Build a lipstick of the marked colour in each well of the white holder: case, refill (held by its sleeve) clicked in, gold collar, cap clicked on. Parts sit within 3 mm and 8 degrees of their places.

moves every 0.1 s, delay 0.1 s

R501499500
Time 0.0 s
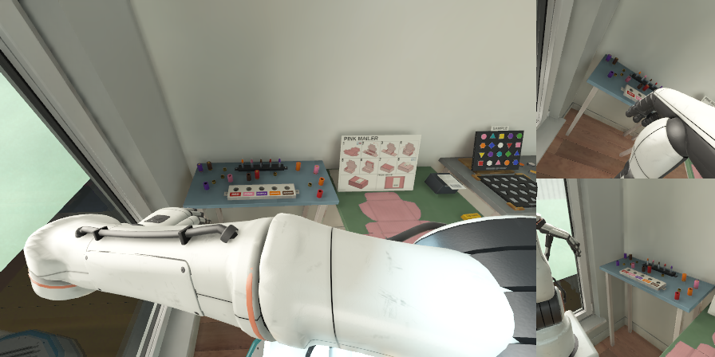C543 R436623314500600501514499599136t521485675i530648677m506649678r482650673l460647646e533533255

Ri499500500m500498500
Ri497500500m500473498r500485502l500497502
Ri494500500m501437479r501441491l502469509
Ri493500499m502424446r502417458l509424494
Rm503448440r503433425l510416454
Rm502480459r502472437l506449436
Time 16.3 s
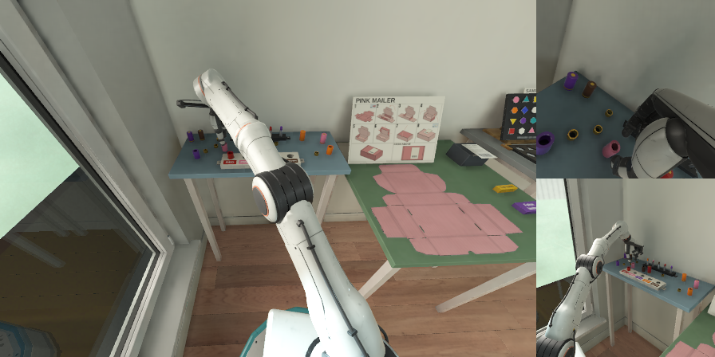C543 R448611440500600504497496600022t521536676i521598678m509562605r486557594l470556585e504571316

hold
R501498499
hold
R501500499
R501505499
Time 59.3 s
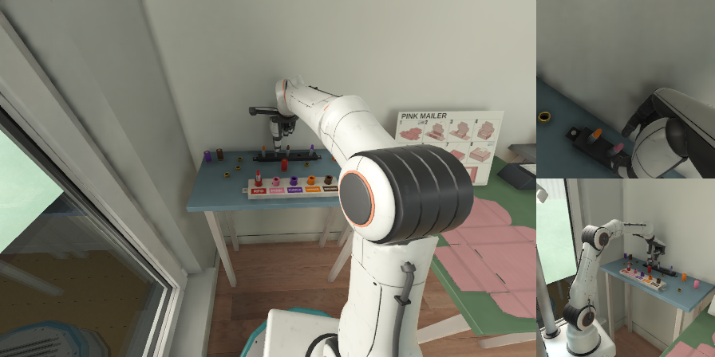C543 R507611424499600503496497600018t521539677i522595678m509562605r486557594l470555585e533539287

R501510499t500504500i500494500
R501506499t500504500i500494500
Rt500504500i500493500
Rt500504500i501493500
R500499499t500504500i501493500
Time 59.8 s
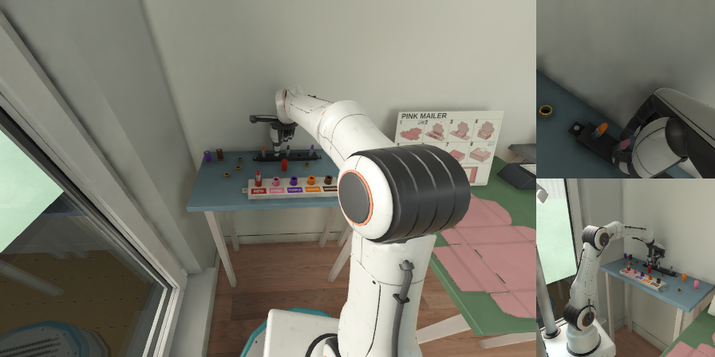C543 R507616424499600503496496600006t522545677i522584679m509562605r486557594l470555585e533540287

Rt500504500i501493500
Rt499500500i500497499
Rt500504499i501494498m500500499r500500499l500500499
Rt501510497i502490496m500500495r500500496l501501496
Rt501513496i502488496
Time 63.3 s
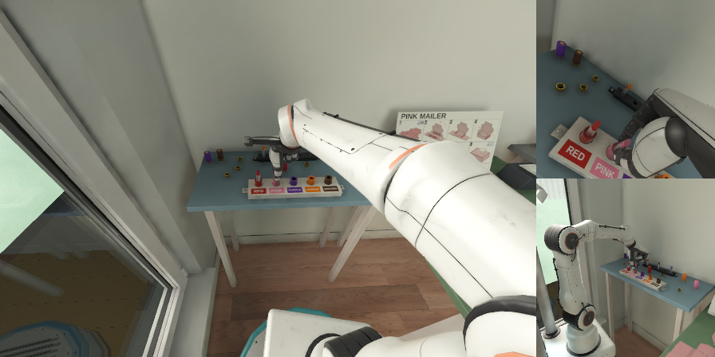C543 R506611379497600499496501600001t521549676i523579678m509564589r486561579l469559572e541533248

hold
R501507499t502514496i502486495
R501504499t501505499i501495499
R501500499t500499500i500501500
Rt500499500i500501500
Rt500499500i500502500
Rt500498500i500502500
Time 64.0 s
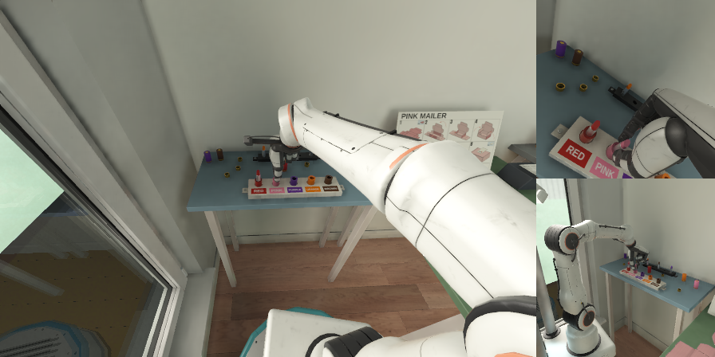C543 R506611379498600499496501600005t521547677i523581679m509564589r486561579l469559572e541532248

Rt500495499i499507499m500499502r500499502l500499502
Rt500489500i498514499m500501505
Ri498513500m500499507r500497508l501497507
Rt500495500m500498511r500498506l501498505
Rt500499500l502497505
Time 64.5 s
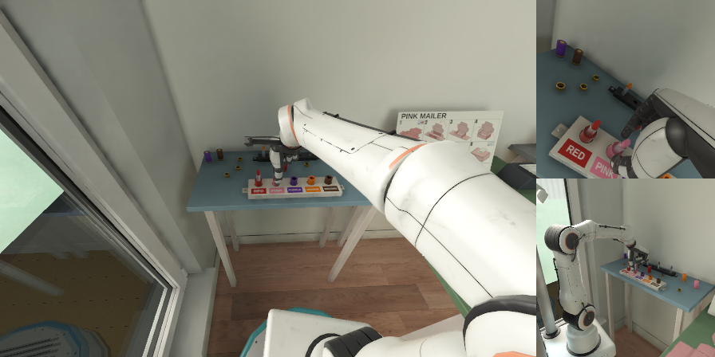C543 R506612379498600499496501600022t521536677i522595678m509563598r486558587l469556578e541533248

Rt500501500m500500503r500500503l501499506
R501497499m500500503
R501490499r500500503l500501504
R500482500r500500503
R500473500m500500502r500500503
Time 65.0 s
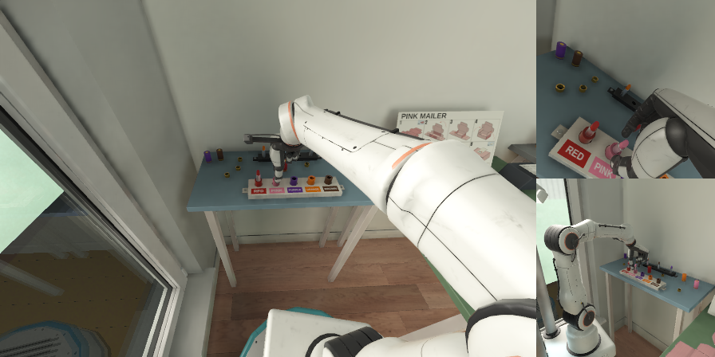C543 R506608379498600499496501600021t521537677i522596678m509562604r486558591l470556584e541533247

R501467501
R507470506r500499502
R514480514500500499500
R523491526501500499500
R530498534
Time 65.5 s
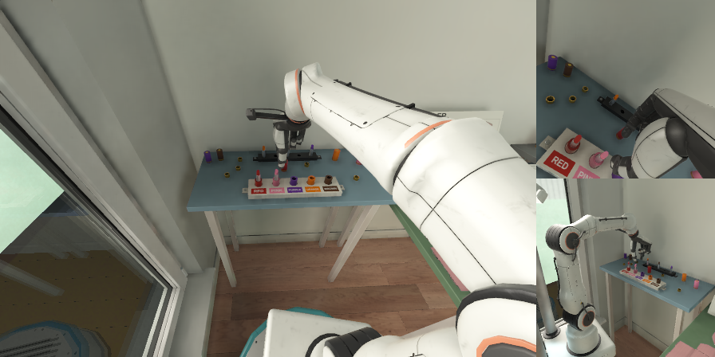C543 R511595385499600499496500600020t521537677i522596678m509562605r486557594l470556585e540532251

R534504538501501500500
R535507538502501500500
R534508537503500499500
R534508538
R533508537503501499500
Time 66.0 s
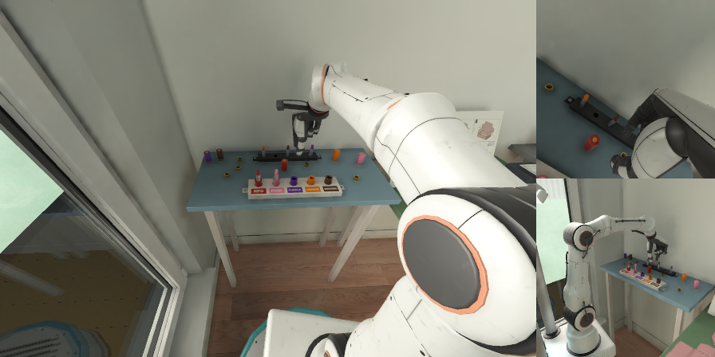C543 R530599406499600501496499600020t521537677i522596678m509562605r486557594l470556585e539534269

R533508537
R532508535
R529508532502500500500
R521507522
R513506513
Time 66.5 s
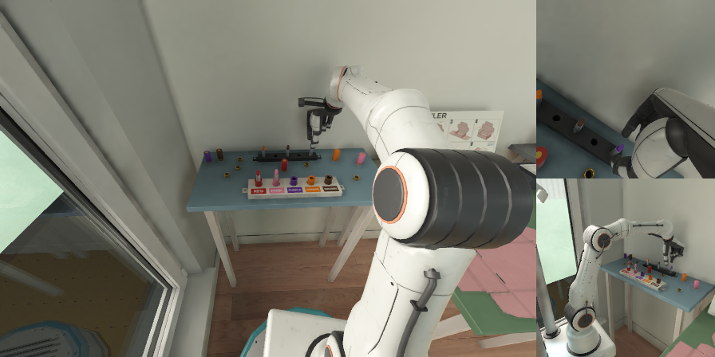C543 R545604423499600502496498600020t521537677i522596678m509562605r486557594l470556585e542539286

R506504506
hold
hold
hold
hold
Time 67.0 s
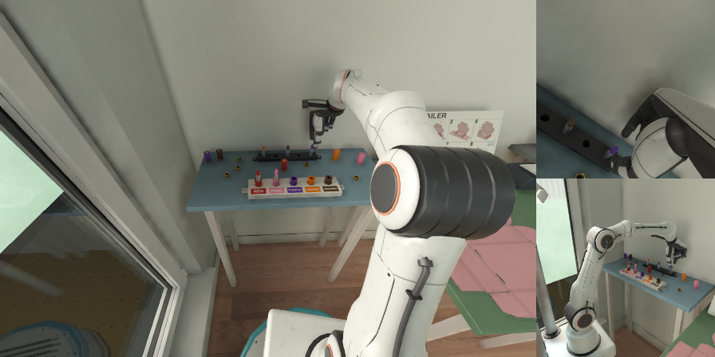C543 R547605425499600503496497600020t521537677i522596678m509562605r486557594l470556585e543539287

hold
R499498499
hold
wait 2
R500503498
R500508498
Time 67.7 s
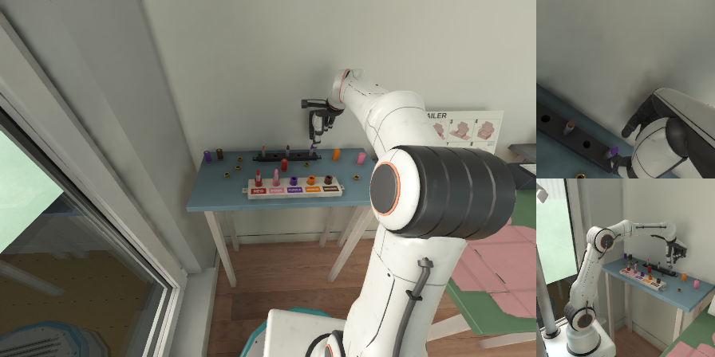C543 R547605425499600503496497600020t521537677i522596678m509562605r486557594l470556585e543539287

R500514499
R501517499t500503500i500496500
R501517499t500505500i500494500
R501514499t500505500i500493500
R500510499t500504500i500493500
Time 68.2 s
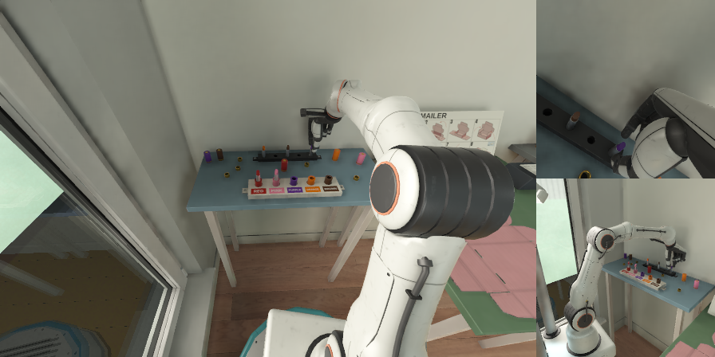C543 R547612425499600503496497600016t521540677i522593679m509562605r486557594l470556585e543539287

R500506499t500504500i501493500
R500502499t500504500i501493500
R501500499t500504500i501493500
Rt500504500i501493500
Rt500504500i501493500
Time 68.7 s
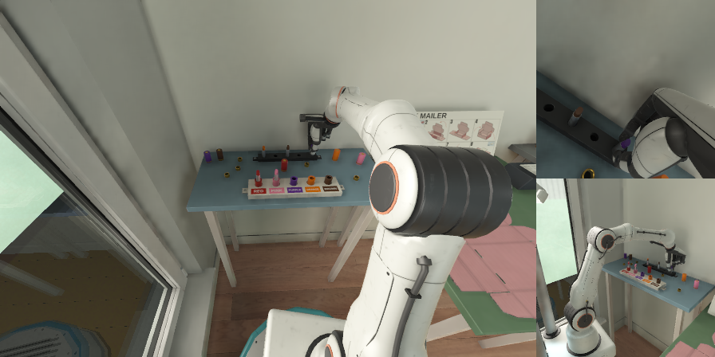C543 R547616425499600503496497600003t522547677i523581679m509562605r486557594l470556585e543540288

R500500499t500502499i501496498
Rt500507497i501491496m500500497r500501497l500500498
Rt501512496i502488495m500499495r500500496l501500496
Rt501513497i502488496r500500496l501501496
R500497499m500500495r500500496l501501496
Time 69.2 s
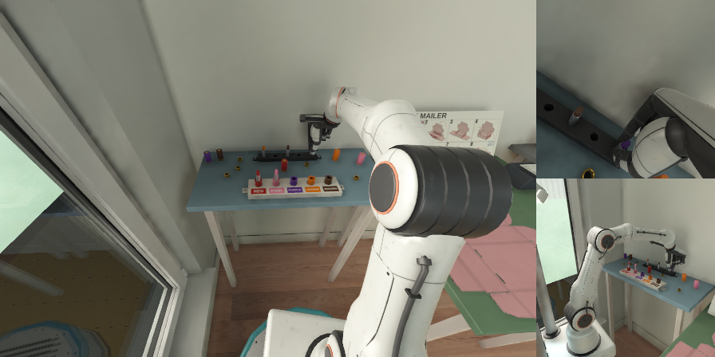C543 R547616425499600503496497600001t522548676i523578678m509561601r486557591l470556582e543540288

R500490499t501512497m500500495r500500496l501501496
R500482498m500500496r500501496
R496477491i501487495m500500496r500501496l500501497
R491477482m500500496r500501496l500501497
R485480469m500500496r499501496l500501497
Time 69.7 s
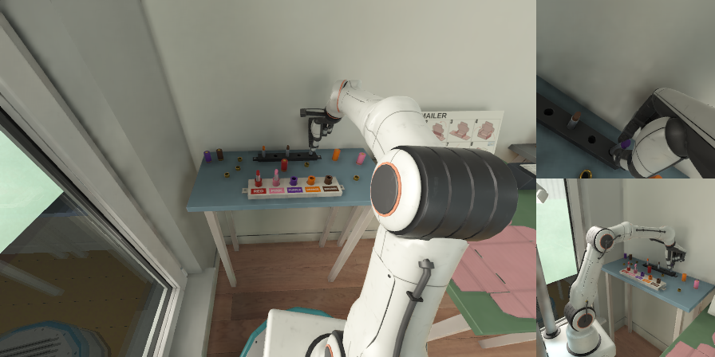C543 R545609423499600503496497600001t522548676i523579678m509561595r486558584l470558576e542538283

R480487459m500501496r499501497l500501497
R477492455
R476495453m500502498r500502498l500501498
R476497453
R476497453
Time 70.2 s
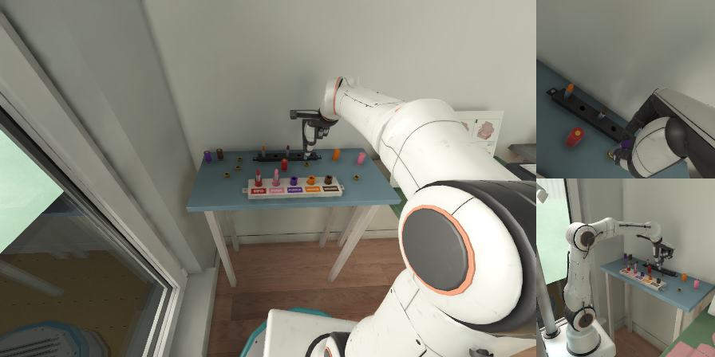C543 R534603401500600505496495600001t522548676i523579678m509563590r486559580l469559572e540533259

R478498455
R480499460i502488496m500500499r499502499
R485502470
R490504481
R496503491
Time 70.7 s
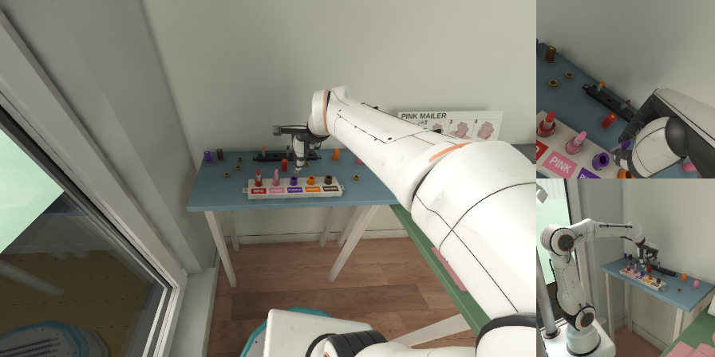C543 R523603382500600505497495600002t522548676i523579678m510564589r485561579l469560572e541533242

hold
R500500500499500500500
hold
hold
R500502499497500500500t502514496i503485495
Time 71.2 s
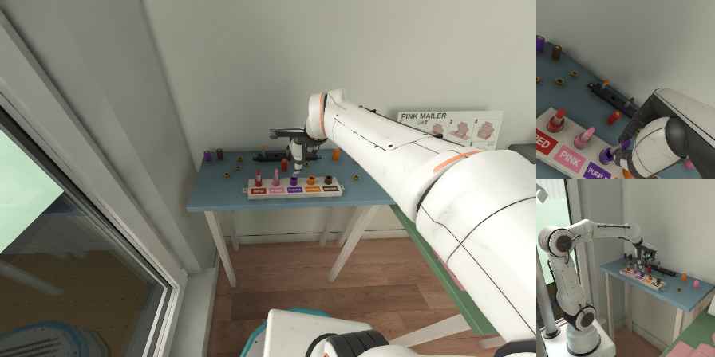C543 R522604380500600504496496600002t522548676i523579678m510564589r485561579l469560572e541533242

R500505499495500500500t502517494i503482493
R500508499t502518494
R500508499t502518494i503481493
R500509499
R501509500
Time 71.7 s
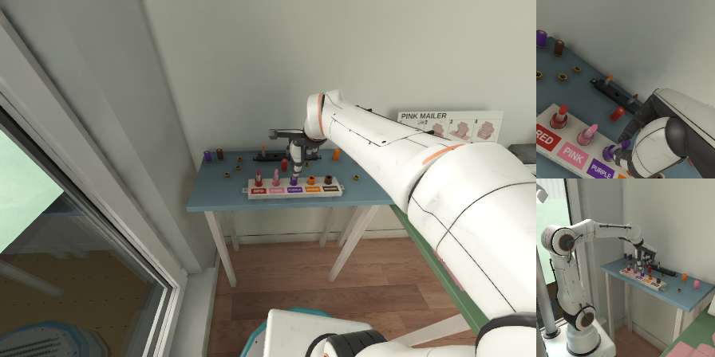C543 R522608380500600499496501600001t522549676i523579678m510564589r485561579l469560572e541533245

R501509500
R501508499
R500508499
R500508499
R501509499
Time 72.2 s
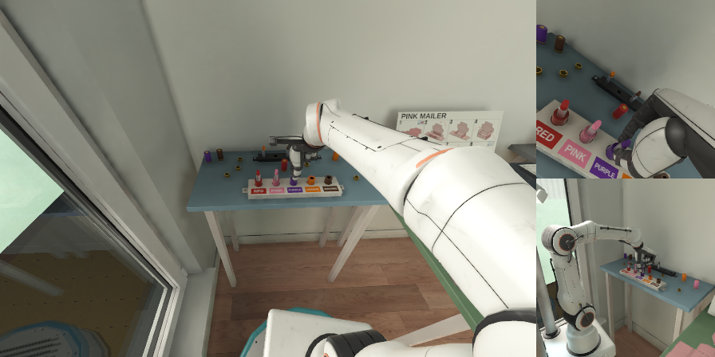C543 R522611380500600499496501600001t522549676i523578678m510564589r485561579l469560572e541533245

R501508499
hold
hold
R501509499t503522493i503477491
hold
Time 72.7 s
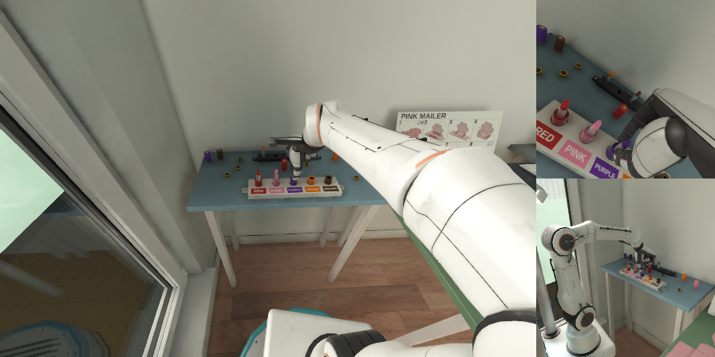C543 R522611380500600500496500600001t522549676i523578678m510564589r485561579l469560572e541533245

R501510499t503523493i504476491
R501511499t502523493
Ri504476490
hold
hold
R501505499t501512497i502488496
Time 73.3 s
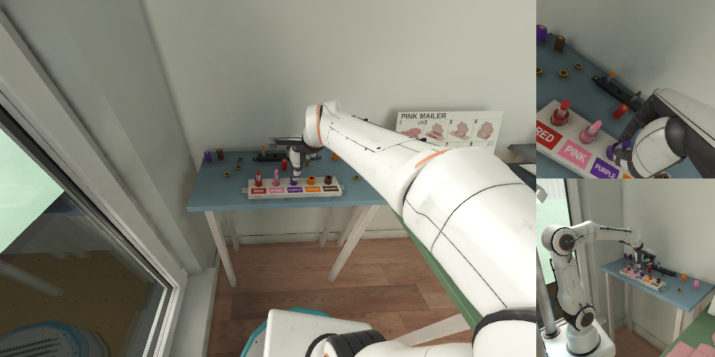C543 R522612380500600500496500600001t521548676i523577678m510564589r485561579l469560572e541533246

R501500499t500499500i500501500
R501500499i500501500
Rt500499500i500501500
Rt500498500i500502500
Rt500498500i499503500
Rt500491500i498513500m500499506r500498505l501498505
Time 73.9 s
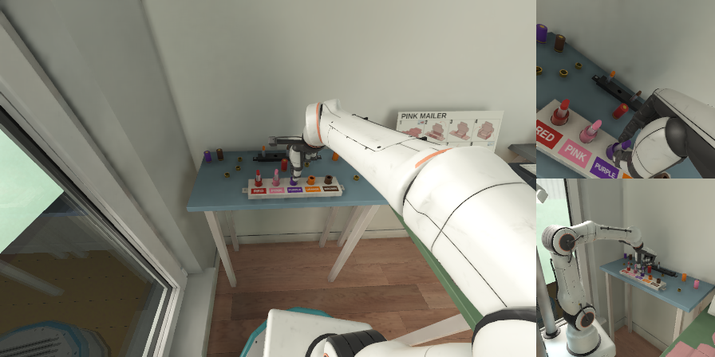C543 R522611380500600499496501600006t521545677i523580678m510564589r485561579l469560572e541533245

Rt500489500i498516500l500498504
Rt500493500i499512500m499498511r500497509l501497508
Rt500499500m499500506r500499506l500499505
Rm499501505r500500505l500500504
R500498499m500500503r500500503l501500502
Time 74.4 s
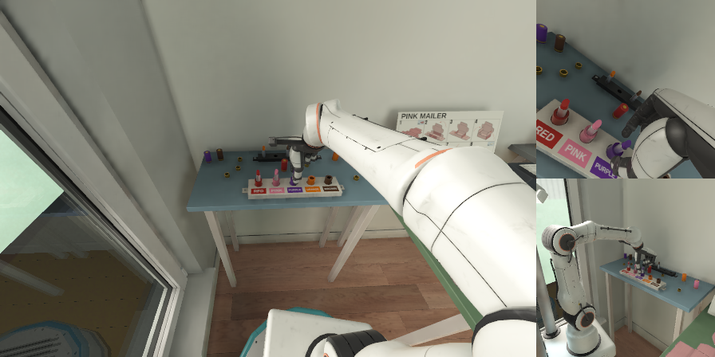C543 R522612380500600499496501600022t521536677i521597678m509562600r486558589l469556580e541533245

R500490499m500500503r500500503l501500502
R501481500m500500503l501500502
R501471500m500500503r500499502l501500502
R499467501m500500503
R495472508r500499501l501499501
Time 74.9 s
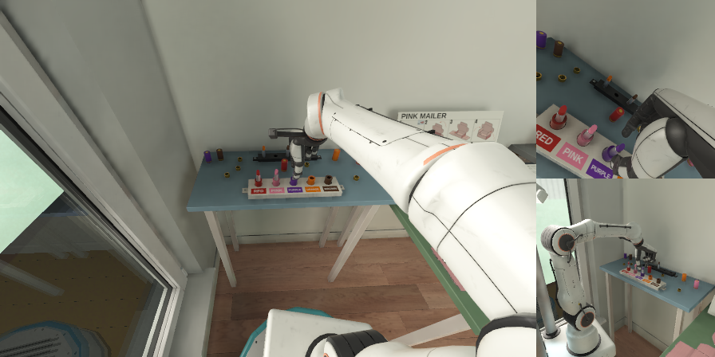C543 R522602380500600499497501600021t521537677i521597678m509562604r486558593l470556584e541533244

R489483518500500500500l500499501
R481493530501500500500
R475500538
R473506543502500500500
R472509544
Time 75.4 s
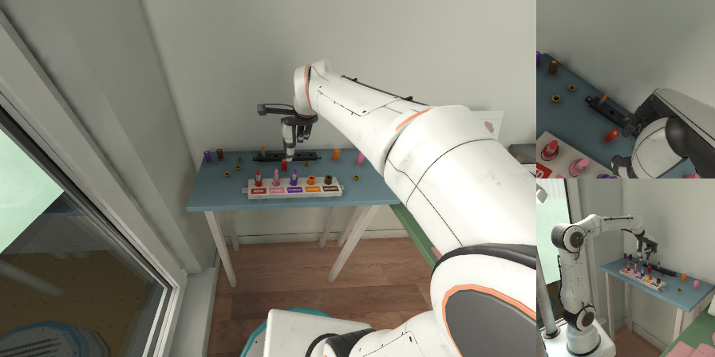C543 R514596392500600500497500600021t521537677i521597678m509562605r486557594l469555585e539532257

R472510543503499501500
R473510542
R475510540503500501500
R477510536
R483509526
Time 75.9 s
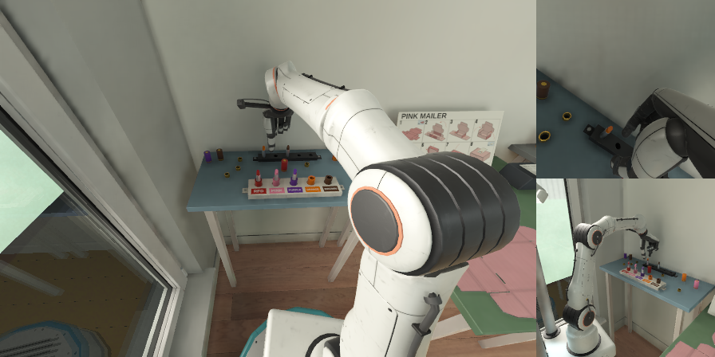C543 R499602417500600502496498600021t521537677i521597678m509562605r486557594l469555585e531539284

R489508516
R496503507
R500500502
hold
hold
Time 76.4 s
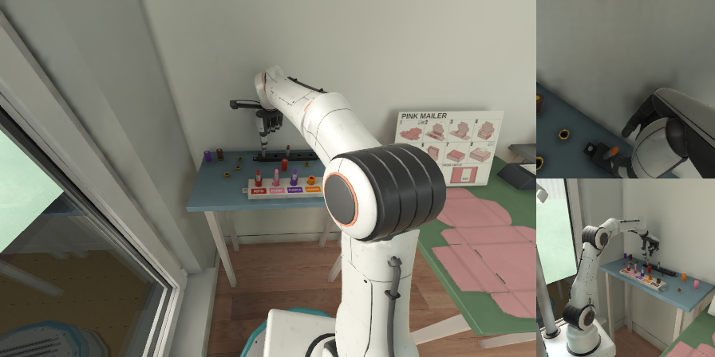C543 R494605424500600503496497600021t521537677i521597678m509562605r486557594l469555585e529541289

hold
hold
hold
R502499498
hold
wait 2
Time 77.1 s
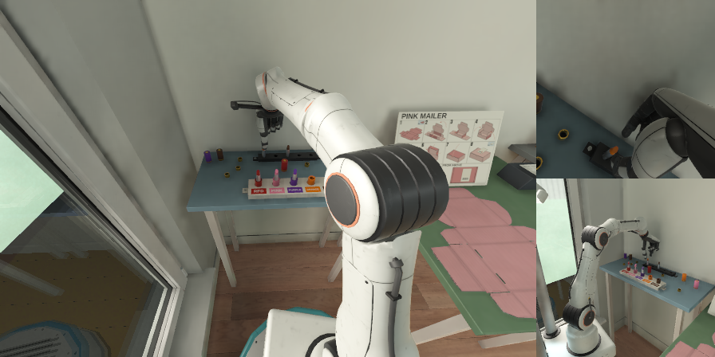C543 R495605424500600504496496600021t521537677i521597678m509562605r486557594l469555585e529540288

R501503498
R501508498
R500513498
R500515499t500503500i500495500
R501516499t500505500i500493500
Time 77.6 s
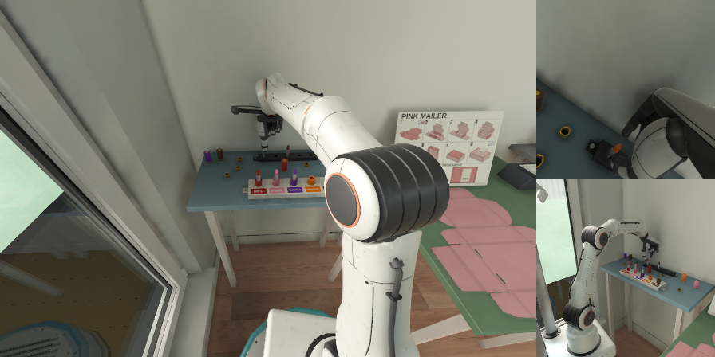C543 R494611423500600503496497600020t521537677i521596679m509562605r486557594l469555585e529540288

R501514499i500493499
R501510498t500504500i500493499
R501505498t500504500i500494500
R501501499t500504500
Rt500504500i501495500
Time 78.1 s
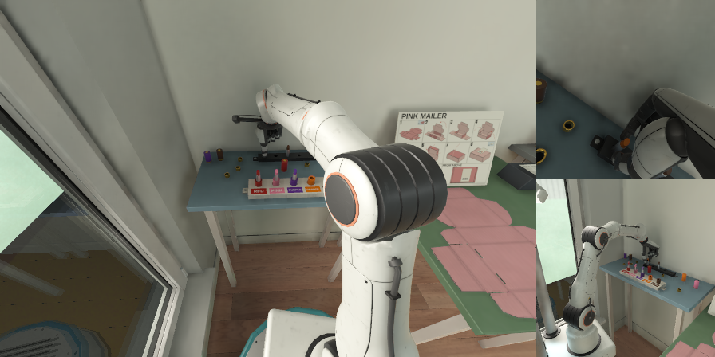C543 R495616423500600504496496600008t521545677i522585678m509562605r486557594l469555585e529541289

R501500499t500504500i501494500
Rt500504500i501494500
Rt500504500i501494500
Rt500503499i500496499
Rt501507498i501492497m500500497r500500497l501501497
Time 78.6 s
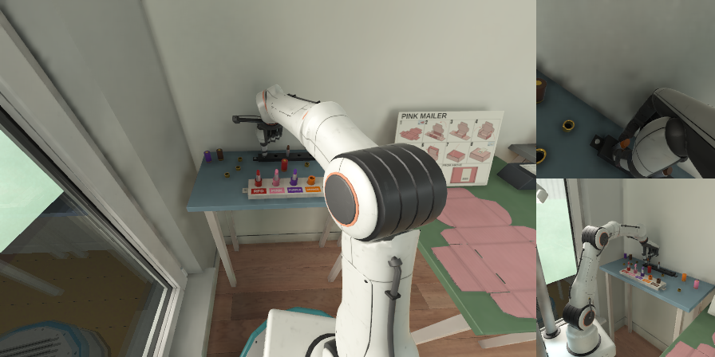C543 R495616423500600504496496600002t521548677i523580679m509562605r486557594l469555585e529541289

Rt501512496i502488495m500499495r500500496l501501496
R501498499r500500496
R501490499t501513496i502487496m500500495r500500496l501501496
R502480498m500500495r500500496
R506473494m500500496r500501496l501501497
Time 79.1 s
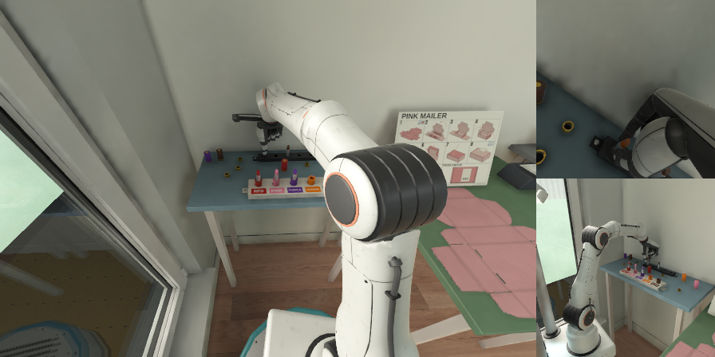C543 R495614423500600504496496600000t522549676i523579678m509562599r486557588l470557579e529541289

R512470488m500500496r500501496l500501497
R522474478m500500496r500501496l500501497
R531481470m500500496r500501496l500501497
R537489465500500500500m500500496l500501497
R539495463m500501497r499502498
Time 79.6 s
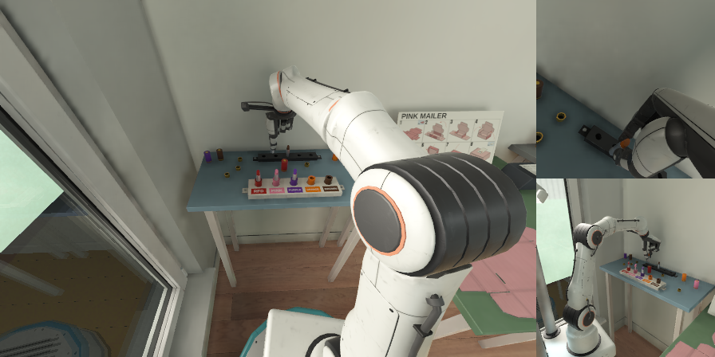C543 R507601411500600505496495600000t521549676i523579678m509562592r486558581l469559574e535535273

R539499463
R539501463m500502498r499502499
R539501463
R539501463
R537502465
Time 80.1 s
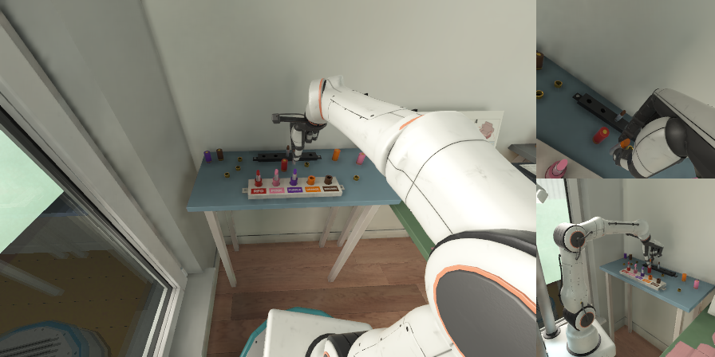C543 R528601391499600505496495600002t521549676i523579678m509564589r485560580l469559573e540532252

R534503468
R526505476
R517505485
R508504493
hold
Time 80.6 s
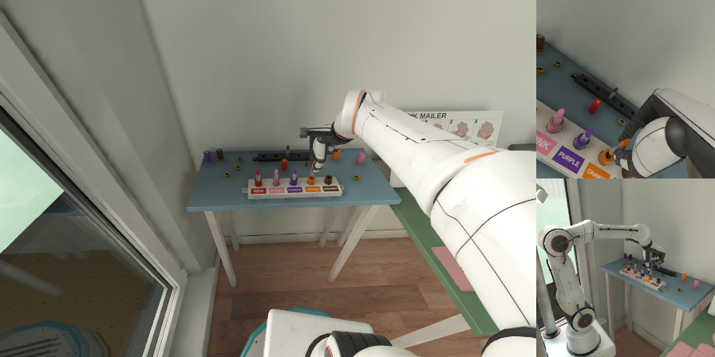C543 R539603380499600505496495600002t521549676i523579678m509564589r485560580l469559573e539533242

hold
hold
hold
hold
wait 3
R500503499501500500500t502518495i503483493r500501499
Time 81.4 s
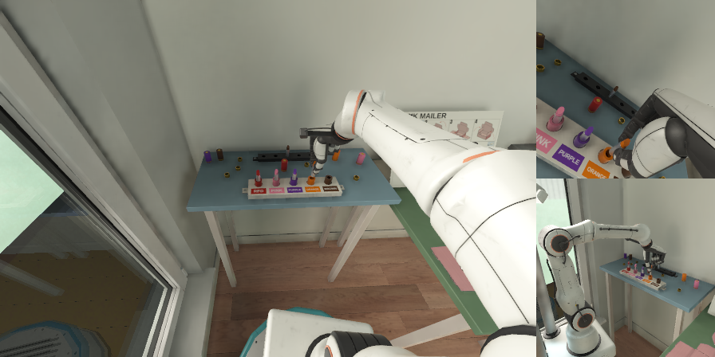C543 R539603380500600504496496600002t521549676i523579678m509564589r485560580l469559573e539533242

R499506498i503481493
R499508498501501501500t502519494
R500509499
R501510500500500500500
R501510500
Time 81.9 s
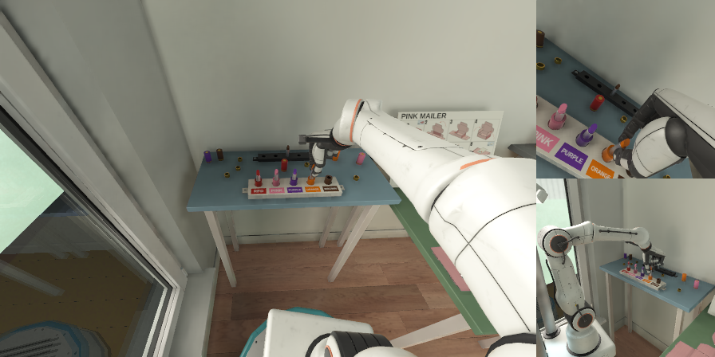C543 R539608380499600505497495600001t521549676i523579678m509564589r486561580l469559572e539533241

R501508500
R501507499
R500508499
R500508499
R500509499
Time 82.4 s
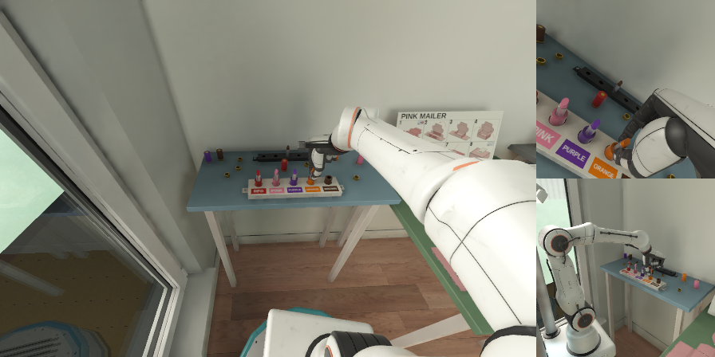C543 R539611380499600505496495600001t521550676i523579678m509564589r486561580l469559572e539533242

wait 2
Rt502522493i504477491
R501509500i504476490
R501510500
R500511499t502523492
R500511499
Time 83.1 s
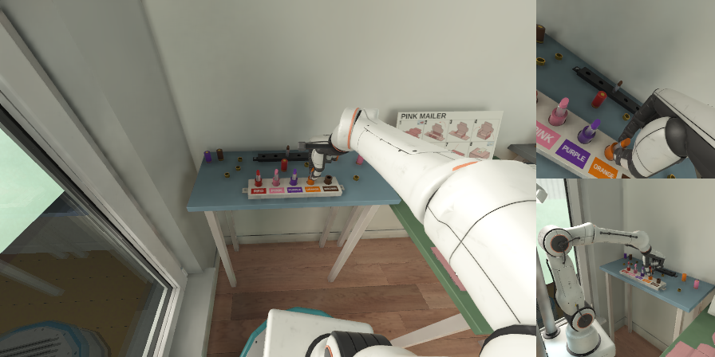C542 R539611381499600505496494600001t521550676i523578678m509564589r486561580l469559572e539533242

hold
hold
R501505499t501512497i502488496
R501500499t500500501i500500501
R501500500t500499500i500501500
Rt500498499i500501499
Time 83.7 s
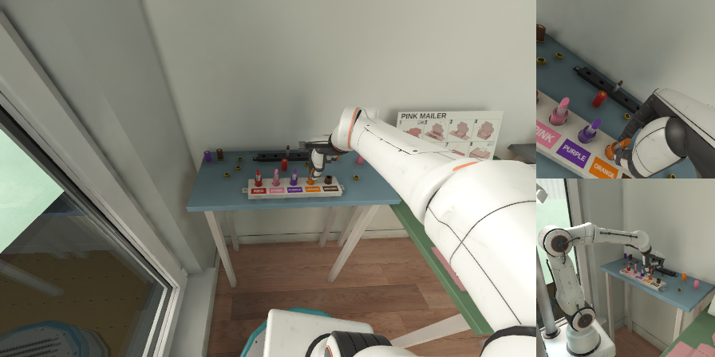C543 R539611380499600505496495600002t521549677i523580679m509564589r486561580l469559572e539533242

Rt500498499i500501499
R500500499t500498500i499502500
Rt500492501i498512500m500498506r500497504l501498503
Rt500489501i498515500m500499506r500496505l501496505
Rt500492500i499512500m500498510r500498508l501498507
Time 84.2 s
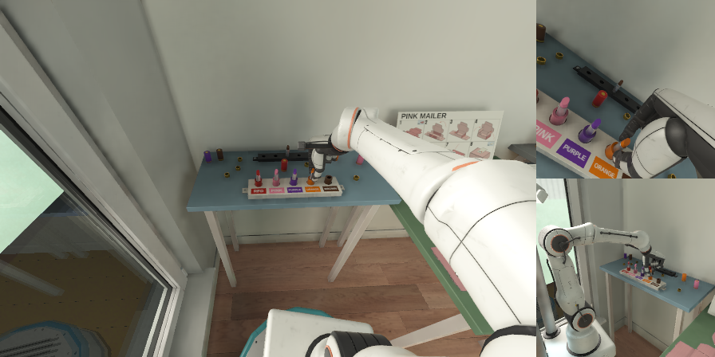C543 R539611380499600505496495600012t521542677i522588678m509563593r486559582l469558574e539533242

Rt500498500i500505500m499500506r500499506l500499505
Rm499502505
R501498500m500500503r500500503l501500502
R501491500m500500503r500500503l501500502
R500483500m500500503r500500503l501500502
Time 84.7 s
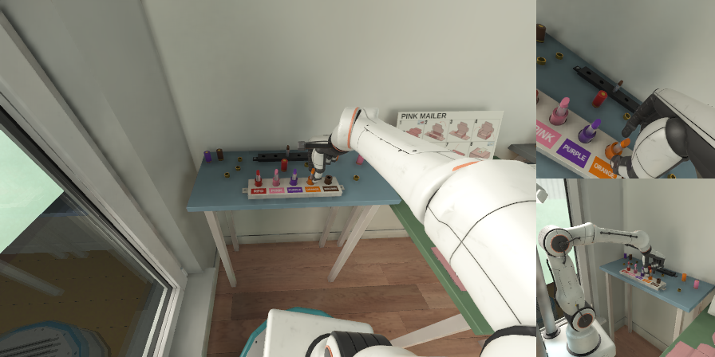C543 R539611380499600505496495600021t521537677i522597678m509562602r486557590l469556581e539533242

R500473499m500500503r500500503l500500503
R500468500
R497472507
R493480516m500500501
R488492529l501500500
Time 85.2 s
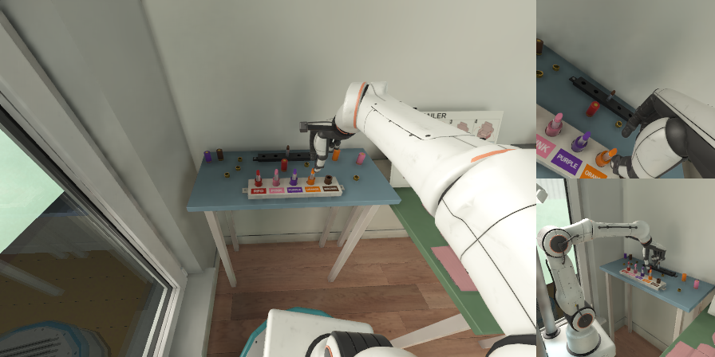C543 R538597382499600505497495600021t521537677i522597678m509562605r486557594l469556585e539533244

R484499540
R481506545
R481509546
R481510545501500500500
R481510544
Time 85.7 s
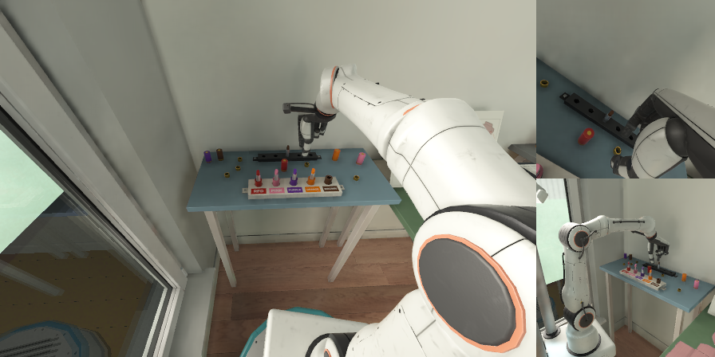C543 R529598404500600503496497600020t521537677i522597678m509562605r486557594l470556584e539534268

R482510541
R485510536
R489510527
R493508517
R497504507
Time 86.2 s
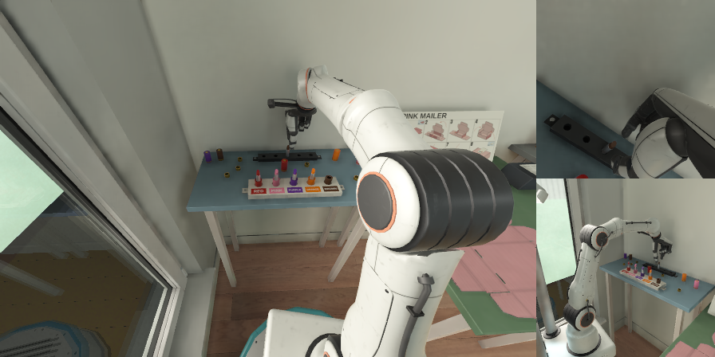C543 R521604423500600503496497600020t521537677i522597678m509562605r486557594l470556584e537539285

R500500502501500500500
R501500499
hold
hold
hold
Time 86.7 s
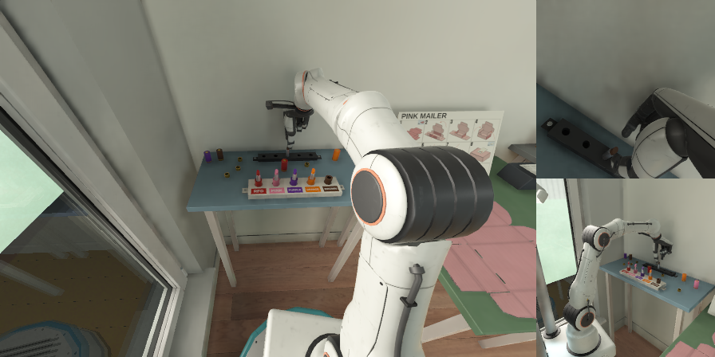C543 R521605425500600504496496600020t521537677i522597678m509562605r486557594l470556584e536539286

R501498499
hold
hold
hold
R500503498
R501508497
